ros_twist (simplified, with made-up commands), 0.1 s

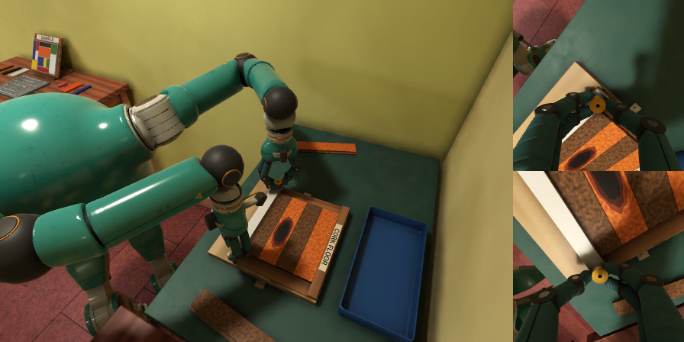R 357 280 38, 0 -2 -100, 100 7 0, 16, tips 0 -17 145, 12 16 146, -12 15 146. L 235 476 36, 0 0 -100, 29 96 -1, 15, tips 0 17 145, 12 -15 146, -12 -14 146. Base. Camera 700 172 585, -66 34 -68, 49 87 -5

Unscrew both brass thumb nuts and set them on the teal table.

right_twist: {linear: {x: 0.003, y: -0.009, z: 0.002}, angular: {x: -0.02, y: 0.04, z: 2.09}}
right_gripper: {position: 0.000}
right_thumb: {thumb_x: 0.000, thumb_y: 0.000, thumb_z: 0.000}
right_index: {index_x: 0.000, index_y: 0.000, index_z: 0.000}
right_middle: {middle_x: 0.000, middle_y: 0.000, middle_z: 0.000}
left_twist: {linear: {x: -0.009, y: -0.003, z: 0.001}, angular: {x: 0.03, y: -0.05, z: 2.06}}
left_gripper: {position: 0.000}
left_thumb: {thumb_x: 0.000, thumb_y: 0.000, thumb_z: 0.000}
left_index: {index_x: 0.000, index_y: 0.000, index_z: 0.000}
left_middle: {middle_x: 0.000, middle_y: 0.000, middle_z: 0.000}
cmd_vel: {linear: {x: 0.000, y: 0.000}, angular: {z: 0.00}}
